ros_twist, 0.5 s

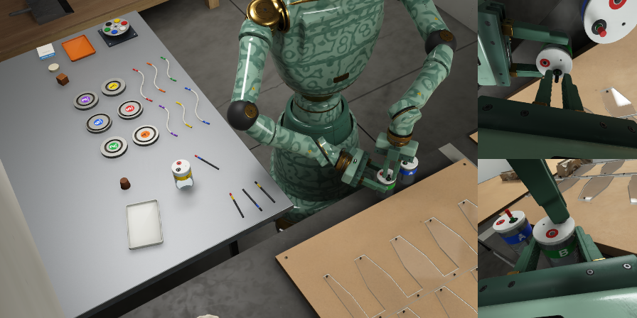R 555 -91 -2, 74 62 -26, 64 -77 0, 55. L 570 -91 44, 15 -22 -96, 76 65 -3, 16. Camera 1481 -888 1468, -62 23 -75, 43 90 -8

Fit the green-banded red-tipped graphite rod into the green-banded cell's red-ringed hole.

right_twist: {linear: {x: 0.000, y: 0.000, z: 0.000}, angular: {x: 0.00, y: 0.00, z: 0.00}}
right_gripper: {position: 0.045}
left_twist: {linear: {x: -0.022, y: 0.053, z: 0.090}, angular: {x: 0.02, y: -0.02, z: -0.05}}
left_gripper: {position: 0.020}
